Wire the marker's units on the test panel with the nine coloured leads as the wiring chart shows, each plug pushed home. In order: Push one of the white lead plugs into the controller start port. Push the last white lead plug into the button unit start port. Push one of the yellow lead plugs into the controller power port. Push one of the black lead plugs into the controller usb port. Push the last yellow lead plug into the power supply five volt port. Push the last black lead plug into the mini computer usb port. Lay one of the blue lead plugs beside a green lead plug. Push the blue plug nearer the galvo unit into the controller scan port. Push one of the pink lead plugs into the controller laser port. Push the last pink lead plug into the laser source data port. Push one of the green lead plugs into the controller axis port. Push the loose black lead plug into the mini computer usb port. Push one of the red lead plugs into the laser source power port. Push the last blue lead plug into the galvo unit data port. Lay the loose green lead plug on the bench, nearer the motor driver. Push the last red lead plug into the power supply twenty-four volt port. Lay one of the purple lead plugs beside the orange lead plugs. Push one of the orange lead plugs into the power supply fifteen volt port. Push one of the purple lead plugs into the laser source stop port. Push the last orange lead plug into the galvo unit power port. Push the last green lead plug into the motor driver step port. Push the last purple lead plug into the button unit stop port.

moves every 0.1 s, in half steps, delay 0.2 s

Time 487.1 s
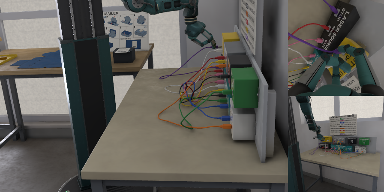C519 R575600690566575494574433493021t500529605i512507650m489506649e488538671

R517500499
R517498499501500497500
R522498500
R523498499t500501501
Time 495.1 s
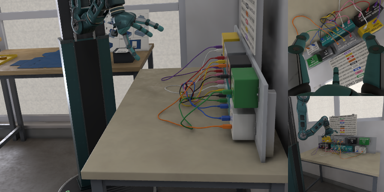C519 R500572615575566502560431540148t500416652i573542652m427542652e429557662

done
